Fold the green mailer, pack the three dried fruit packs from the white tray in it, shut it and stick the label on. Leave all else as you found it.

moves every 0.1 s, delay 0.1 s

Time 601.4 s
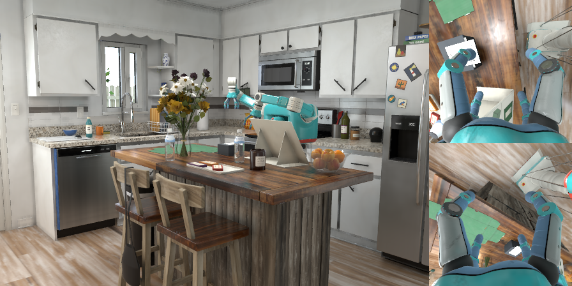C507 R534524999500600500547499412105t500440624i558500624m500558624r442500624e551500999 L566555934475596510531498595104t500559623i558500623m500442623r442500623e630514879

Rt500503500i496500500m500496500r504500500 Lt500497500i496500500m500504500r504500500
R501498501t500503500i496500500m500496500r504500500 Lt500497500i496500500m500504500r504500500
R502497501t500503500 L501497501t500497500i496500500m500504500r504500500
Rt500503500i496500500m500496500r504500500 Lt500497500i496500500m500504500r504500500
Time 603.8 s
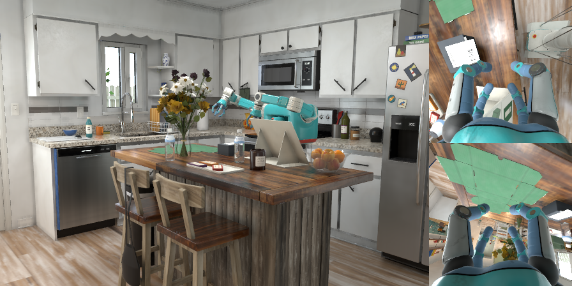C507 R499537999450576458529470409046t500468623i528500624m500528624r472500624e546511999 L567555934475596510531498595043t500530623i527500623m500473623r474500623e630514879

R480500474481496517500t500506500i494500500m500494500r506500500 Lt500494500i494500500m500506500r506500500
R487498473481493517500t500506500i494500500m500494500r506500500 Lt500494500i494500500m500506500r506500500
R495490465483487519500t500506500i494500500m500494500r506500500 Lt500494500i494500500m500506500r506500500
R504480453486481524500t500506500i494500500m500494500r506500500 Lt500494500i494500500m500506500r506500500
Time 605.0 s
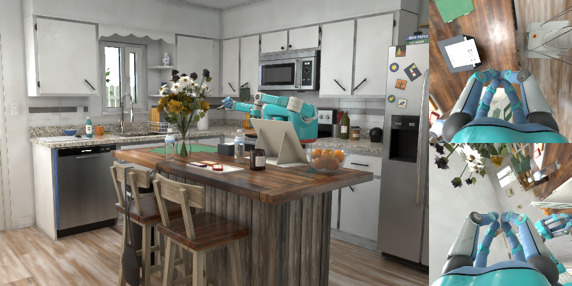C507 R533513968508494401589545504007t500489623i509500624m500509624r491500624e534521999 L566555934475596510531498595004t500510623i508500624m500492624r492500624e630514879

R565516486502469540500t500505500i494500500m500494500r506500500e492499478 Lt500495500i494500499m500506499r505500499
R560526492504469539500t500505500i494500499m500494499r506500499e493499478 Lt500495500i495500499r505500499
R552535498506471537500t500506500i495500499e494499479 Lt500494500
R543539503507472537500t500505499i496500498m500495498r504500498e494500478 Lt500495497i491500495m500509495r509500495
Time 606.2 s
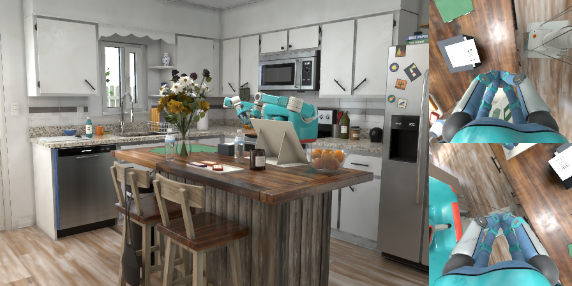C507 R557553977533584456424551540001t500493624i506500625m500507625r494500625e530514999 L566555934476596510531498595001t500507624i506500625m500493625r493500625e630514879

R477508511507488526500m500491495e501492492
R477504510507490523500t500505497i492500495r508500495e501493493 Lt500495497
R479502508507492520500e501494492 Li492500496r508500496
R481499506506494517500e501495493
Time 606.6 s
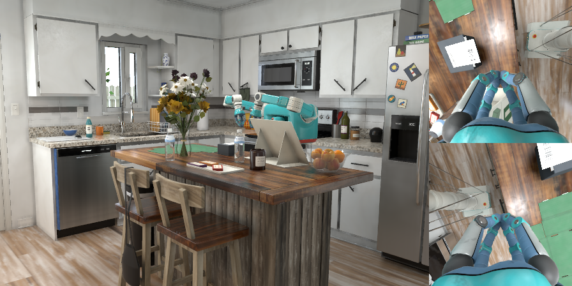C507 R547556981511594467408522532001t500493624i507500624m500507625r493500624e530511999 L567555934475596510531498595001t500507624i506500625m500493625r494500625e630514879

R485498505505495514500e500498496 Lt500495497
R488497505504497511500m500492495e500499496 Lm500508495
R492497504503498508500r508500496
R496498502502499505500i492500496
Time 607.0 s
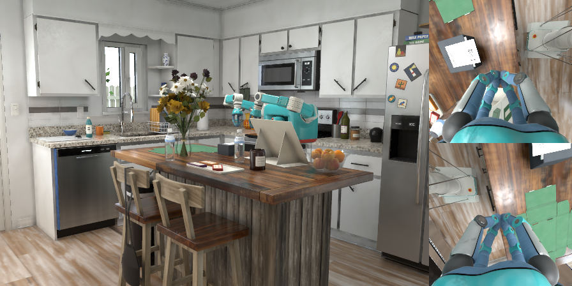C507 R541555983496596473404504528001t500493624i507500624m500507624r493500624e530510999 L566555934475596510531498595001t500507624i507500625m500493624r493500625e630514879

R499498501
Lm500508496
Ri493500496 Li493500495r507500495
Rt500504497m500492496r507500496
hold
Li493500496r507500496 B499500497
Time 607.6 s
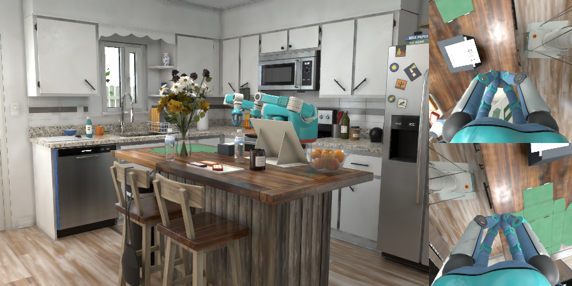C507 R541555983495596474404502527001t500492623i507500624m500507624r493500624e531510999 L567555934475596510531498595001t500507624i507500624m500493624r493500624e630514879

Lt500496497 B498500492
B496500484
Rm500493496 B494500475
L501498502m500507496 B492499468
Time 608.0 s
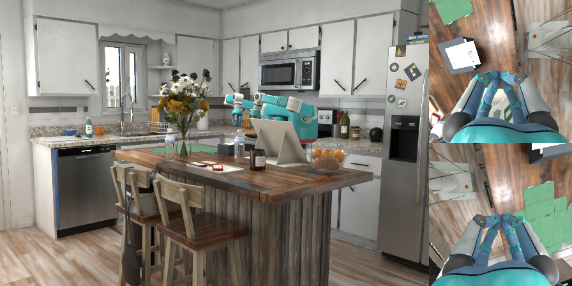C507 R541555986494596474405502530002t500492623i507500624m500507624r493500624e535510999 L566555937476596511534498594001t500508623i507500624m500493624r493500624e627514880

R501499501 B491498462
B489497455
R500499501i494500496 B487496448
Rr506500496 B486495439
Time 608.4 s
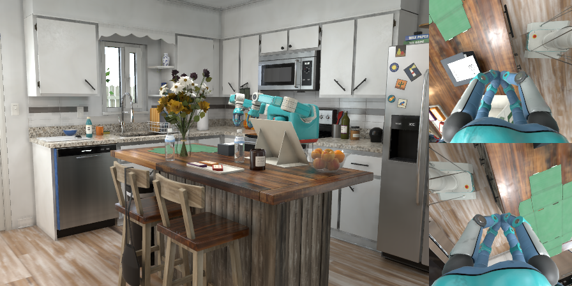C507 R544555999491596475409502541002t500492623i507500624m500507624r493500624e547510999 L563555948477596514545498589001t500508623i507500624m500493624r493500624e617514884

L501498501 B484494430
R500499501 Lr506500496 B483492421
Li494500496 B482491410
R501499501 L501499501 B482490401
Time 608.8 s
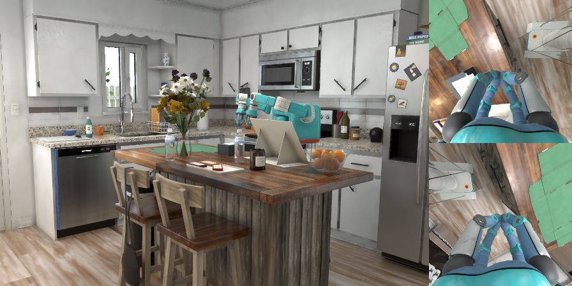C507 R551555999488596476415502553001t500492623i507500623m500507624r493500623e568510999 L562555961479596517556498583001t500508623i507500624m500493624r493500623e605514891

Rm500494496 L501499502500501500500t500496498 B482488397
B482486393
R500499500 Lm500506496r506500497 B481484390
Li494500497 B481482388
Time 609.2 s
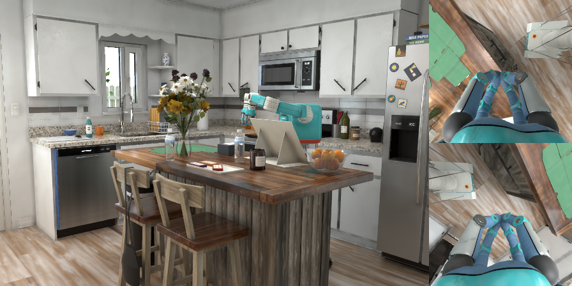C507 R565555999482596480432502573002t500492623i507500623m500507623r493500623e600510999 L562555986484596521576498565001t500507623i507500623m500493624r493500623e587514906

B480480388
Ri494500497r506500497 B480478388
B480476389
R500499500 L500499500m500506497 B479474389
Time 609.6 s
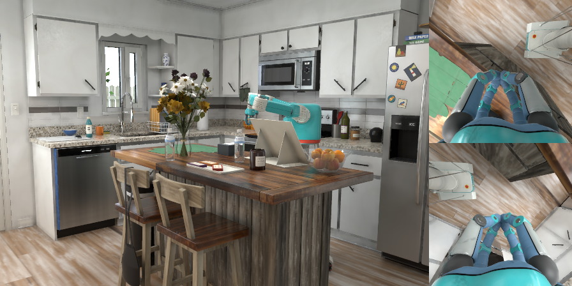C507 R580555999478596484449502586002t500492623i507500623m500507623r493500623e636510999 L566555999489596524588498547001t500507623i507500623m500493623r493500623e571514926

B479471391
R501498500t500503498 B480469394
B480466396
R500499500i495500497 B481464399
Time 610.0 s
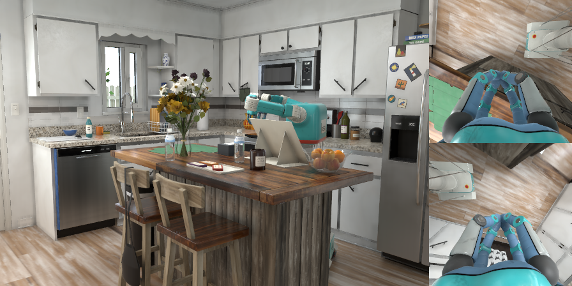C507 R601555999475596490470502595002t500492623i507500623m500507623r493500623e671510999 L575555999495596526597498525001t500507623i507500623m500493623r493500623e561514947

Rm500494497r505500497 B481462403
B482460407
B483457412
Lt500497498 B484455418
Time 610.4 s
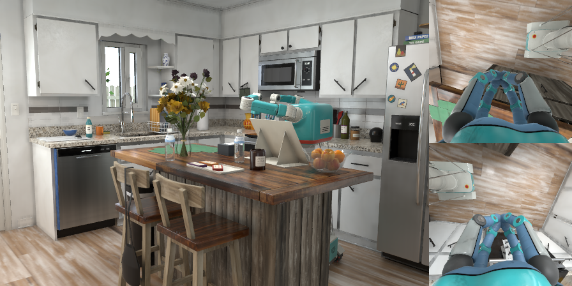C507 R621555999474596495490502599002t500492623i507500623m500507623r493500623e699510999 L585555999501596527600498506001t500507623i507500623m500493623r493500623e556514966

B485453424
Rt500502500i501500500m500499500r499500500 B486452431
Ri501500500m500500499r499500500 B488450437
Ri499500500m500499500r501500500 B489449443
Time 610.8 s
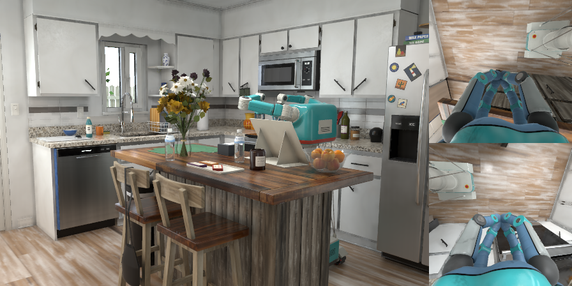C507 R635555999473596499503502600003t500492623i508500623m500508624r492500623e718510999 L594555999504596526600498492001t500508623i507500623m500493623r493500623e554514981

R500499501t500500499i501500499m500501499r499500499 Lr505500497 B491447459
Rt500502498i497500497m500497497r503500497 L499498498t500499500i500500499m500501500r499500500 B493446468
Rt500502497m500496496 L500498496501499500500i501500500m500501500r499500500
Rt500503498m500496497 Li499500500m500501500r501500500
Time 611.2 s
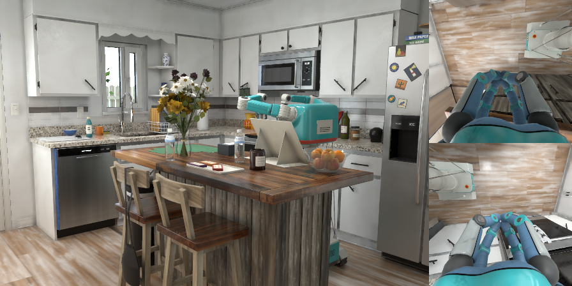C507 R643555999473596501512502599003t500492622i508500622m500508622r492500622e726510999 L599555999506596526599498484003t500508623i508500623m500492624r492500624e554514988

L500499500t500497500i499500500
R499499498 Lt500498499i499500499m500500499r501500499
Lt500498497i497500496m500504496r503500496
Lt500498497m500505496
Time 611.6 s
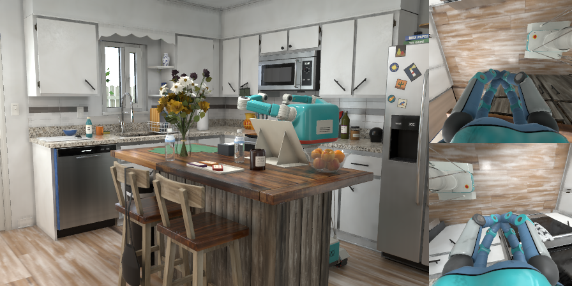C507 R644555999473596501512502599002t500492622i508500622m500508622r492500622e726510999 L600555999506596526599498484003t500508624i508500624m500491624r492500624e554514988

Li497500497r503500497
hold
Rm500496499
Lt500498499i497500499
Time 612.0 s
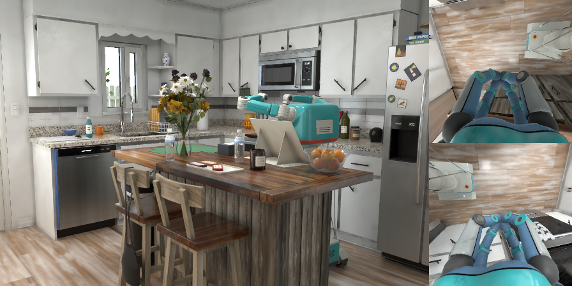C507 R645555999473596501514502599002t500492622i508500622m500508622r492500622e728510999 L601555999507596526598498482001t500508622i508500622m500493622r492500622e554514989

Rt500503499 B500500500
Rm500496498 Lt500497499
Lr503500499
B505499511
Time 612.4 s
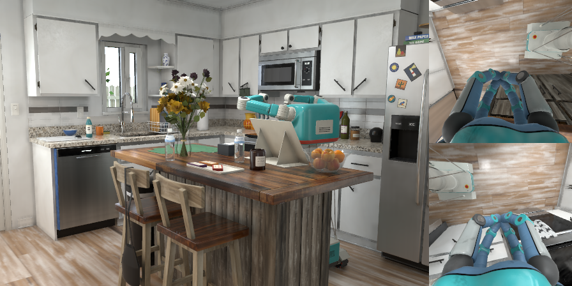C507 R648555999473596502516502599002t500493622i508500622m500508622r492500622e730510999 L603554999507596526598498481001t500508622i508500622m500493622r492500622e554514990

B510499508
B518500506
B528500506
Rm500496498 B537500508
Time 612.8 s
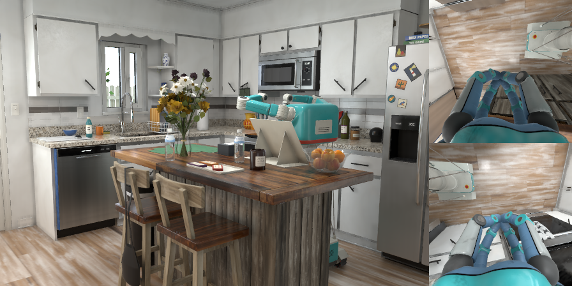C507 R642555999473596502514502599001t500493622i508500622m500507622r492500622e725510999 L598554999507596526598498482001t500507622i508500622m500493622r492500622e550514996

B545501510
Rt500503499 B552501512
B558502513
Lm500505498 B563502514
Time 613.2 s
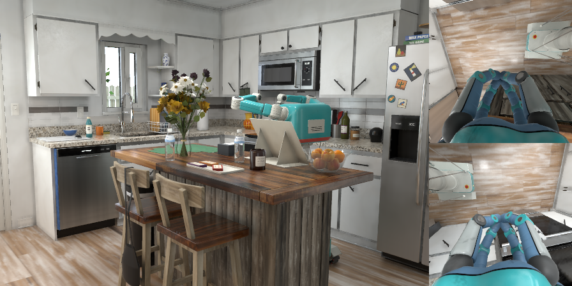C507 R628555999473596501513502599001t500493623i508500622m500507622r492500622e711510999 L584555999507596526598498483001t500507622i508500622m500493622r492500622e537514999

B567503512
B568503511
Lt500497499 B568504508
B566504504
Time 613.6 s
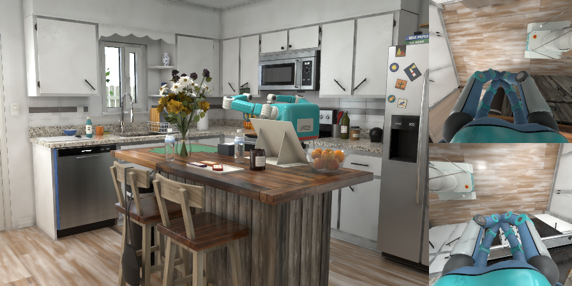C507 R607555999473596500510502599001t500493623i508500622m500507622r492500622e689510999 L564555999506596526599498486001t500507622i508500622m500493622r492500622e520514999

Rm500495498 B563504500
Li496500498r504500498 B558504497
B553504496
B545504494
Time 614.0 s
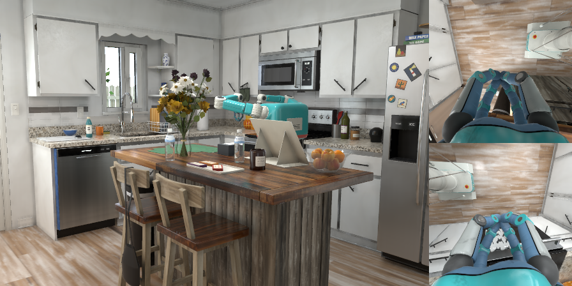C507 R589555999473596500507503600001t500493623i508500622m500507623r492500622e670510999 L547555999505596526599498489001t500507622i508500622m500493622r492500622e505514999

B536504492
B526504488
Lt500497499 B516504484
hold
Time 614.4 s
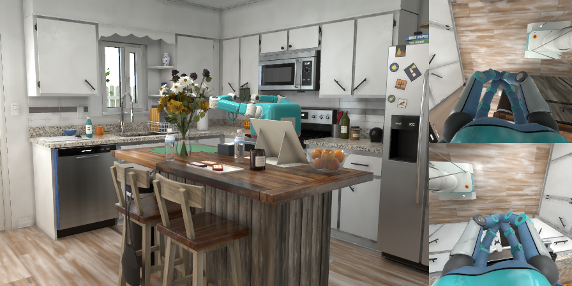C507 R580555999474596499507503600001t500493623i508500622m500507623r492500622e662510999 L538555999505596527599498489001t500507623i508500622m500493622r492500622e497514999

hold
hold
Lm500505498
Ri497500498r503500498
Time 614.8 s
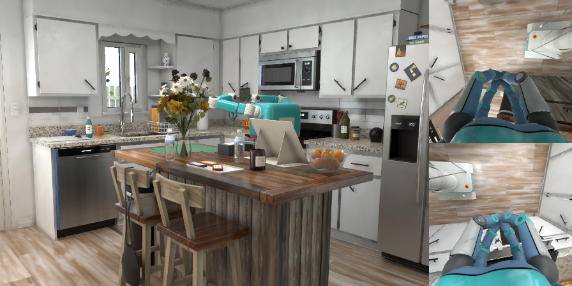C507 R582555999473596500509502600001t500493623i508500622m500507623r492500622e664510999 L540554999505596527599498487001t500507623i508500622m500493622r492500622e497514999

Rm500495498
hold
hold
Lt500496498
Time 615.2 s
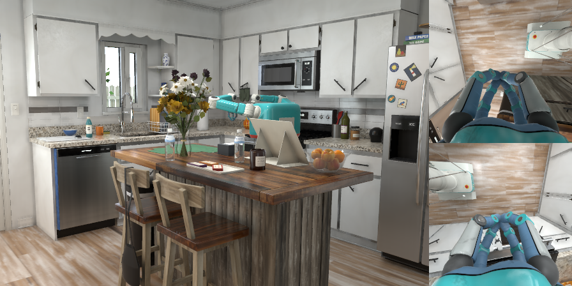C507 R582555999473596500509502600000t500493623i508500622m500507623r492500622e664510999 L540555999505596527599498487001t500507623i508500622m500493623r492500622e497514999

hold
B500500501
B503500506
B506500516
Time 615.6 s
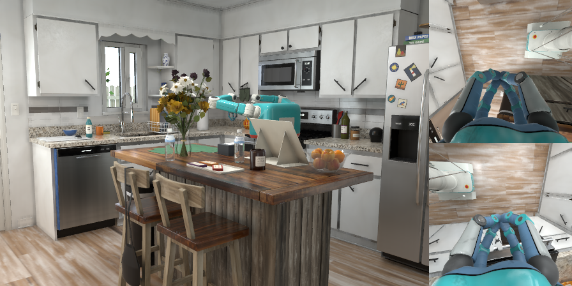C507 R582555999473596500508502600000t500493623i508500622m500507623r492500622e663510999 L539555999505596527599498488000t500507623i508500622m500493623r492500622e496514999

B510501527
B514502537
R499499499i496500499r504500499 L499499499 B518503542
B522504547
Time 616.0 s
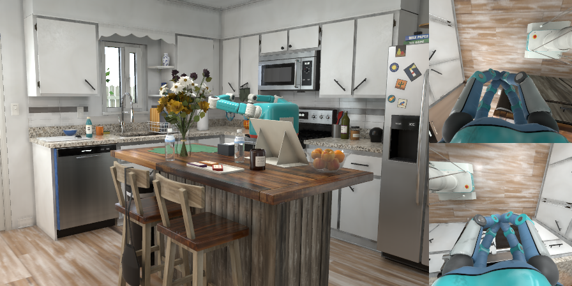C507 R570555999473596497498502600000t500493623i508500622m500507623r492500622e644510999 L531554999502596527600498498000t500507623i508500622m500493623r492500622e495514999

R499499500 B525506553
Ri496500498r504500498 L499499499 B527508555
B528510554
Lm500506497 B530512555
